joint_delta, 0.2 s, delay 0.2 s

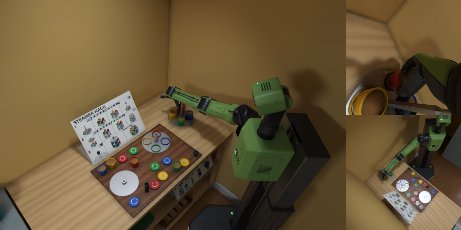R joints 33 50 35 -86 66, 341 -703 68, -30 11 -95, -30 -95 -1, 45, tips 15 15 124, 24 75 125, 6 76 125, -10 42 56. Torso joints 719. Base. Camera 438 653 1259, -2 -73 -69, -100 -1 4

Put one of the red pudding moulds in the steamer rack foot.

R492494488532500486t500502500i500499500m500499500r500501500 B500500500
